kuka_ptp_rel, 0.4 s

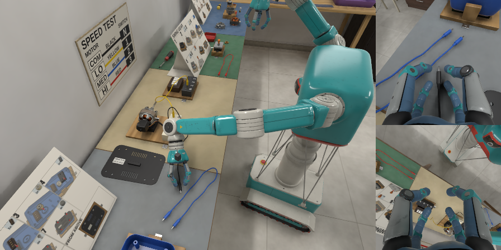R joints 135 32 -72 59 124 -115 -24, 417 -37 384, 0 0 -100, 0 100 0, 46, tips 0 -30 124, 30 0 123, 0 30 123, -30 0 123. L joints 93 70 -115 60 84 -94 -96, 458 660 32, -41 61 -68, 33 79 51, 36, tips 0 24 123, 25 0 124, 0 -25 123, -25 0 124. Torso joints 306. Base. Camera 215 1066 823, 32 -63 -71, -90 -44 -1

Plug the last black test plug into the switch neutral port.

R: PTP_REL {A1 -0.04, A2 -0.26, A3 -0.08, A4 -0.34, A5 -0.10, A6 0.00, A7 -0.17}
R: GRIP(46.5)
L: PTP_REL {A1 -1.81, A2 -0.83, A3 0.27, A4 -1.25, A5 0.07, A6 1.30, A7 0.08}
L: GRIP(33.2)
L: SET_thumb({thumb_x 0.0, thumb_y -0.5, thumb_z 0.0})
L: SET_index({index_x -0.2, index_y 0.0, index_z 0.0})
L: SET_middle({middle_x 0.0, middle_y 0.9, middle_z 0.0})
L: SET_ring({ring_x 0.1, ring_y 0.0, ring_z 0.0})
